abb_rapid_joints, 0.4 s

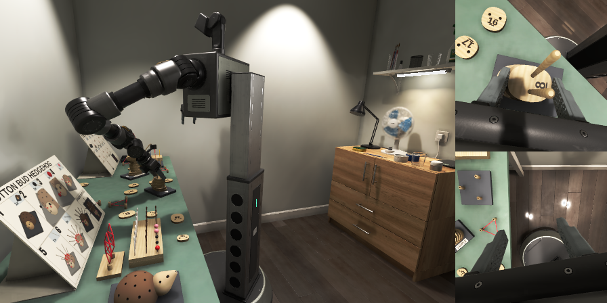R joints 115 34 -124 134 -71 -9 36, 443 -281 322, 22 -13 -97, -52 -86 0, 72. L joints 51 52 -99 117 -35 -11 -145, 297 173 85, -11 -58 -81, -98 18 0, 60. Torso joints 876. Base. Camera -544 1042 480, 45 -87 -22, -89 -46 2
T_ROB_R: MoveAbsJ [115.4,33.8,-123.9,134.1,-70.9,-9.4,36.4], vmax, fine, tool0;
T_ROB_R: g_MoveTo 72.0;
T_ROB_L: MoveAbsJ [50.5,52.3,-99.4,116.9,-35.3,-10.7,-145.4], vmax, fine, tool0;
T_ROB_L: g_MoveTo 59.9;
Set_torso [876.4];
Set_base [0.0,0.0,0.0];

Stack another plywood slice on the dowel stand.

T_ROB_R: MoveAbsJ [115.4,33.8,-123.9,134.1,-70.9,-9.3,36.3], vmax, fine, tool0;
T_ROB_L: MoveAbsJ [50.5,52.5,-99.3,117.0,-35.3,-10.7,-145.3], vmax, fine, tool0;
T_ROB_L: g_MoveTo 74.9;
Set_base [0.1,0.1,0.0];
